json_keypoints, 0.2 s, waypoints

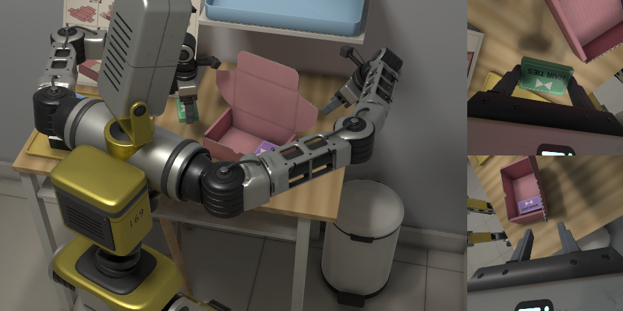R 572 -207 205, -8 58 -81, 100 0 -10, 45. L 452 164 111, 0 0 -100, -75 -66 0, 82. Base. Camera -767 -771 1457, 59 38 -71, 53 -85 -1
{"right": {"points": [581.6, -276.2, 302.3, 539.6, -207.0, 207.8, 604.7, -207.0, 201.5]}, "left": {"points": [451.6, 163.5, 231.2, 413.6, 130.0, 111.1, 489.9, 197.7, 111.4]}, "base": [0.0, 0.0, 0.000]}

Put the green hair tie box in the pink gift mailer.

{"right": {"points": [581.0, -276.4, 302.6, 539.2, -207.2, 208.1, 604.3, -207.2, 201.9]}, "left": {"points": [462.9, 88.1, 229.2, 439.7, 48.5, 109.1, 486.7, 127.7, 109.3]}, "base": [-0.5, -0.1, 0.000]}
